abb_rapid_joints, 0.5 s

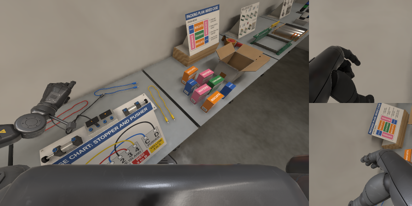R joints 91 64 -27 133 78 -82 145, 364 -183 643, 52 85 -7, 82 -51 -27, 96, tips 15 -12 123, 21 106 124, 4 106 125, -13 107 122, -28 104 102. L joints 52 102 -88 131 -49 -41 98, 405 422 240, 73 33 -60, -68 45 -58, 47, tips 15 -4 123, 15 -89 124, 6 -44 74, -10 -40 66, -21 -40 59. Torso joints 341. Base. Head 0 56. Camera 66 1 640, 55 0 -83, 0 -100 0
T_ROB_R: MoveAbsJ [91.4,64.0,-27.3,132.8,77.8,-82.1,145.1], vmax, fine, tool0;
T_ROB_R: g_MoveTo 96.0;
T_ROB_R: Set_thumb [14.9,-12.0,123.1];
T_ROB_R: Set_index [21.1,105.6,124.2];
T_ROB_R: Set_middle [3.9,106.3,125.3];
T_ROB_R: Set_ring [-12.5,106.7,121.6];
T_ROB_R: Set_little [-28.2,104.4,102.2];
T_ROB_L: MoveAbsJ [51.5,101.6,-88.1,131.2,-49.3,-40.9,97.9], vmax, fine, tool0;
T_ROB_L: g_MoveTo 47.4;
T_ROB_L: Set_thumb [14.8,-4.1,123.5];
T_ROB_L: Set_index [15.2,-89.1,124.1];
T_ROB_L: Set_middle [6.5,-43.9,74.2];
T_ROB_L: Set_ring [-10.2,-39.9,66.4];
T_ROB_L: Set_little [-21.2,-39.6,59.2];
Set_torso [341.2];
Set_base [0.0,0.0,0.0];
Set_head [-0.1,55.9];

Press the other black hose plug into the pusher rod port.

T_ROB_L: MoveAbsJ [54.4,88.3,-80.5,123.6,-16.8,-47.6,88.2], vmax, fine, tool0;
T_ROB_L: Set_thumb [14.8,-4.0,123.5];
T_ROB_L: Set_index [15.6,-89.3,123.7];
T_ROB_L: Set_middle [6.5,-43.9,74.1];
T_ROB_L: Set_ring [-10.2,-39.8,66.3];
T_ROB_L: Set_little [-20.9,-39.5,59.1];
Set_base [-0.2,-0.1,0.0];
Set_head [-0.1,55.8];
